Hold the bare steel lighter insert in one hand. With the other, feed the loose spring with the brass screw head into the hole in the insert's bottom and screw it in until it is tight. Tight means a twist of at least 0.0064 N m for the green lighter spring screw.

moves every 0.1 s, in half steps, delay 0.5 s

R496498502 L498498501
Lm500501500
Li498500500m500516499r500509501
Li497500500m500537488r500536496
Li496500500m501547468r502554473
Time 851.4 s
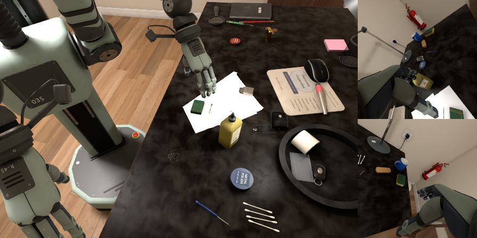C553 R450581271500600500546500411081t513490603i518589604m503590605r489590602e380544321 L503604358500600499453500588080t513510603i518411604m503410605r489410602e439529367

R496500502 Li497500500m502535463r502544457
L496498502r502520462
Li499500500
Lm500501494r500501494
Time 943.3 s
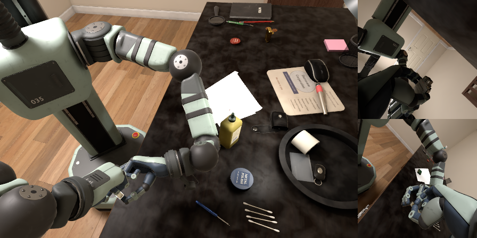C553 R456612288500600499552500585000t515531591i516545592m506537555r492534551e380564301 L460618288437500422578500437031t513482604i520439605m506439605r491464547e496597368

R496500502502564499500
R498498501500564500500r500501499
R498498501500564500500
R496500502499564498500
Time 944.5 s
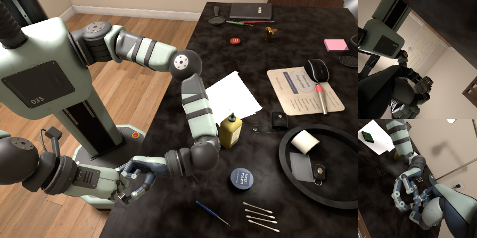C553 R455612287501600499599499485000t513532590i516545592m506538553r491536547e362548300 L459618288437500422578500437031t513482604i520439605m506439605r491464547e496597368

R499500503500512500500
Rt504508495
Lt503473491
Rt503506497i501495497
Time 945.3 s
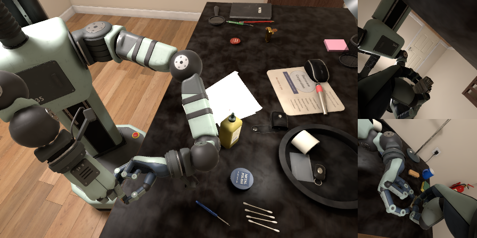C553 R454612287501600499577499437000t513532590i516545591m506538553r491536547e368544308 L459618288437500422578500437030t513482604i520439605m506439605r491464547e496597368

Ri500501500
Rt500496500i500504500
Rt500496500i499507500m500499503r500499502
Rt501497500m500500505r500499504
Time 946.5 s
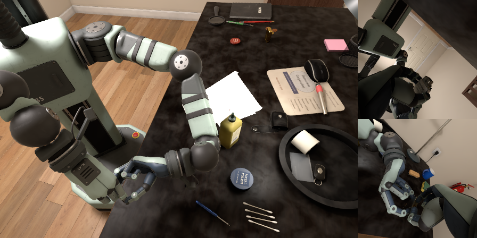C553 R455611288500600499578499437006t514526590i515553592m506537560r492534553e369544308 L459618288437500422578500437030t514482604i520439605m506439605r491464547e496597368

R461472492 L493494519517484503500
R458476491 L492494521521482503500
R459478493 L493496523527480505500
R461480492 L495496527529476506500e509446551
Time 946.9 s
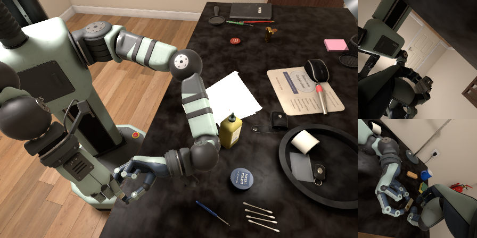C553 R453604287501600499578499437005t515527590i515553592m506536562r492534556e366541310 L459618289438502421579502438030t514482604i520439605m506439605r491464547e496595369

R465482492 L493496528528476507500e505452553
R469484495 L493496528527478505500
R475486494 L498496528529478506500
R480492496 L504496531529476506500
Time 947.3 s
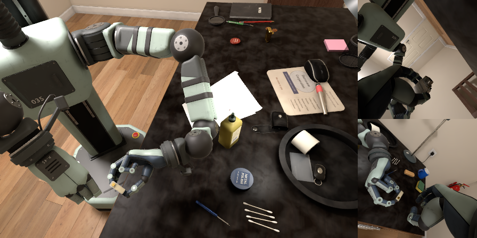C553 R444599285501600499578499437005t515527590i515553592m506536562r492534556e357539308 L459618293449513415586514451030t514482604i520439605m506439605r491464547e498582376

R488494499 L510496535529476506500
L516498539529478506500
L525500543529478506500
R497500499 L535500550529476506500
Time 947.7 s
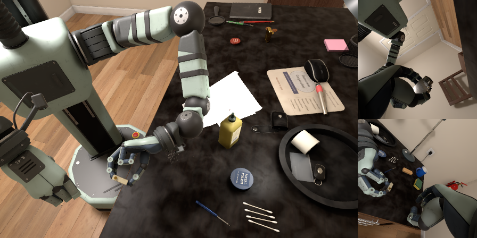C553 R438596284501600499578499437005t515527590i515553592m506536562r492534556e351537307 L459617298464529411592528472030t514482604i520439605m506439605r491464547e499571387

L544502556527476505500t501473491i499513497
L552504564527476505500
L561506568528478507500e470460545
L566508569528480507500e466444512
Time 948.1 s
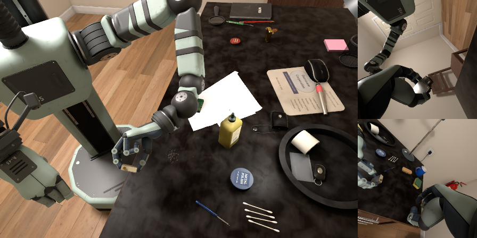C553 R437595283501600499578499437005t515527590i515553592m506536562r492534556e350537307 L463618307478547415593537497030t514482604i520439605m506439605r491464547e498564401

L569508567525480506500e467446496
L572510568522480505500e473456486
L573510570522480505500e479468479
L573510570525480506500e488478475
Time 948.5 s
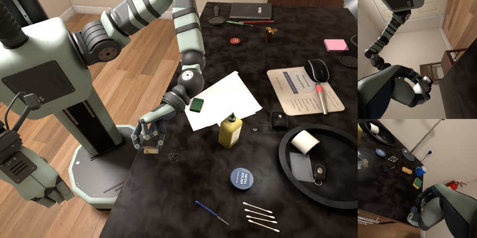C553 R437595283501600499578499437005t515527590i515553592m506536562r492534556e350537307 L475620321490563423589540521030t514482604i521439605m506439605r491464547e493558416

L572510568525480506500e496490473
L571510566522480505500e503500474
L571510566522480505500e509510487
L572510568522482505500
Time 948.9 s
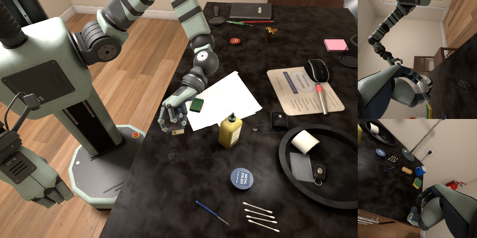C553 R437595283501600499578499437005t515527590i515553592m506536562r492534556e350537307 L491623337497576435582538542030t513482604i521439605m506439605r491464547e486548414

L572510568522480505500
L572510568523480507500e518528516
L572512568525478506500
L570514564527478505500
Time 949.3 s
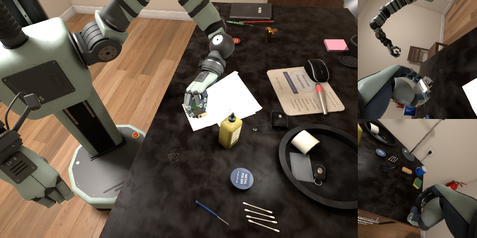C553 R437595283501600499578499437005t515527590i515553592m506536562r492534556e350537307 L508625353502587450573533560030t513482604i521439605m506439605r491464547e486547409

L566514560528478507500
L563516559528476507500e522540514
L563524559522480505500e526558518
L564530556517486503500e528574531
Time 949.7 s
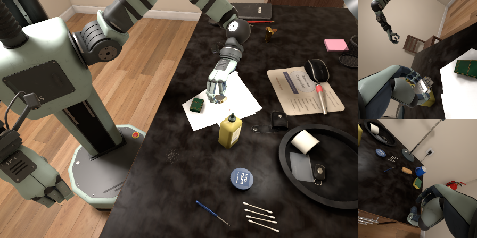C553 R437595283501600499578499437005t515527590i515553592m506536562r492534556e350537307 L524629369504594467561523576030t513482604i521439605m506439605r491464547e490552414

L555540547514488502500
L540544534514488502500
L528540522512490503500
L520532515510492502500
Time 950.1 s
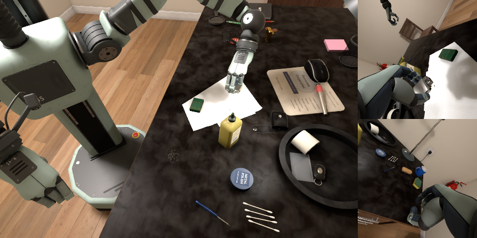C553 R437595283501600499578499437005t515527590i515553592m506536562r492534556e350537307 L539633383502599487547510588030t513482604i521439605m506439605r491464547e494562418

L510524506
L501518502
L496512502
L496506500
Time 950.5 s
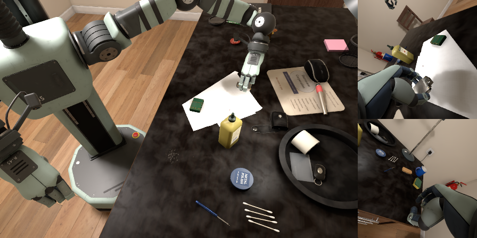C553 R437595283501600499578499437005t515527590i515553592m506536562r492534556e350537307 L549643391500600498539502592030t513482604i521439605m506439605r491464547e499575422

L497504499
L497502499
hold
hold
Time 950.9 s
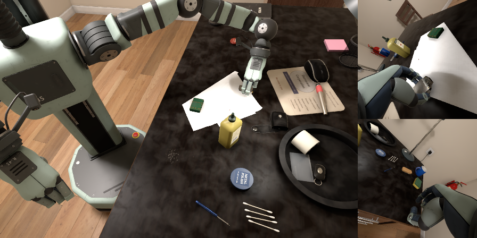C553 R437595283501600499578499437005t515527590i515553592m506536562r492534556e350537307 L551648392500600500537500593030t513482604i521439605m506439605r491464547e500578421

hold
hold
L496498502
hold
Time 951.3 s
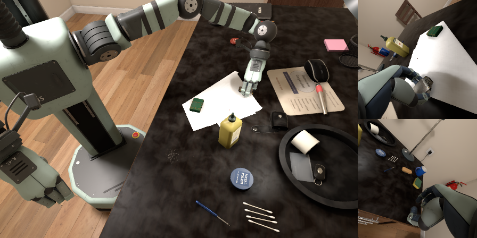C553 R437595283501600499578499437005t515527590i515553592m506536562r492534556e350537307 L551649392500600500537500593030t513482604i521439605m506439605r491464547e500579421

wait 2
Lt501486497i499506499m500507498
Lt499500500i500501500m500501500
Lt500501500i500499500m500499500
hold
Lt500499500i500499500m500499500
Lt500500499i500499500m500499500
Lt500504500i500495500m500495500
Lt500508500i500493500m500493500r500501504
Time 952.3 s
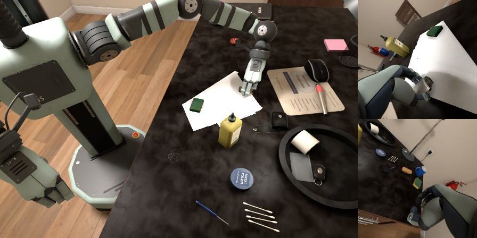C553 R437595283501600499578499437005t515527590i515553592m506536562r492534556e350537307 L551649392500600500537500593034t513485605i521438605m506438605r491464547e500579421

Lt500506500r500503505
Lt500502500i499498500m499498500r500502506
Lr500501505
Lr500500504
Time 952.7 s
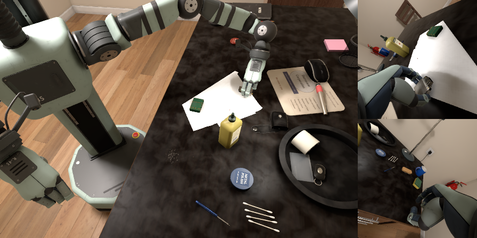C553 R437595283501600499578499437005t515527590i515553592m506536562r492534556e350537307 L551649392500600500537500593037t513486604i521436605m506436605r491464547e500579421

hold
Le496490502
hold
R496498500 L496490500t500503500i500497500m500497500
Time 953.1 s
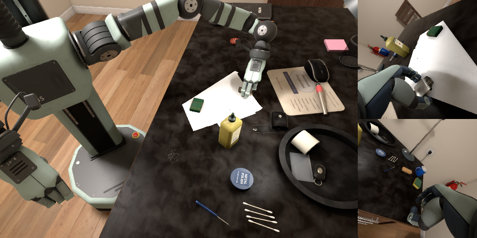C553 R437595283501600499578499437005t515527590i515553592m506536562r492534556e350537307 L551649392500600500537500593047t513491604i520431605m505431605r491466553e500579421

L496480502
R498498501 L496464502
L496448502
L497440504
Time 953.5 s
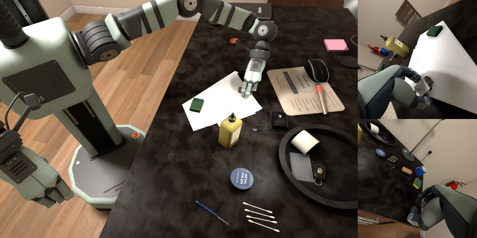C553 R437595283501600499578499437005t515527590i515553592m506536562r492534556e350537307 L551649392500600500537500593047t513490605i520431605m505431605r491466555e499577421

L499438507
L500440509
L500440509
L499448507
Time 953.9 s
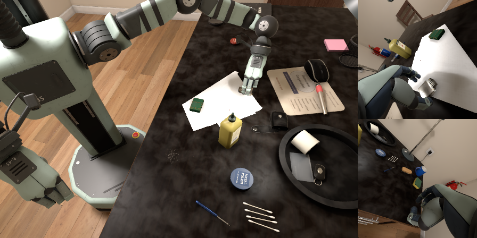C553 R437595283500600499578499437005t515527590i515553592m506536562r492534556e350537307 L551642392500600500537500593052t513493605i520429605m505428605r491466555e498574422

L498462505
L497478504
hold
hold
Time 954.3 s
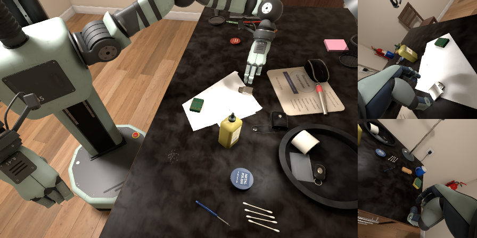C553 R437595283501600499578499437005t515527590i515553592m506536562r492534556e350537307 L552629394500600500537500593052t513493605i520428605m505428605r491466555e496570425

hold
L496498502
hold
hold
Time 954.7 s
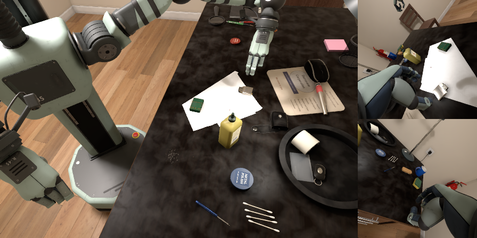C553 R437595283501600499578499437005t515527590i515553592m506536562r492534556e350537307 L552624394500600500537500593052t513493605i520428605m505428605r491466555e495569425

hold
hold
hold
hold
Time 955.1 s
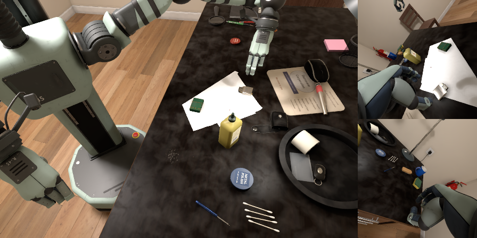C553 R437595283501600499578499437005t515527590i515553592m506536562r492534556e350537307 L552624394500600500537500593052t513493605i520428605m505428605r491466555e495569425

hold
hold
hold
